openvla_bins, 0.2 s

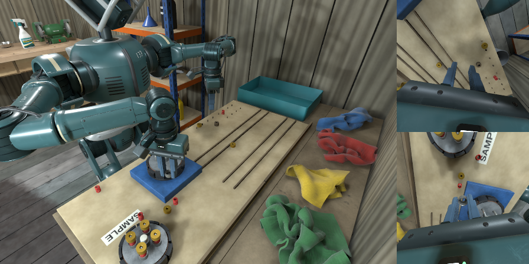R -82 111 597, 1 83 56, -97 -14 22, 20. L 52 -112 883, 0 83 55, -8 -55 83, 28. Base. Camera 567, -1 -83 -56

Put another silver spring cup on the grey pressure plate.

117 103 156 128 97 107 0 128 128 128 128 128 128 65 128 128 128
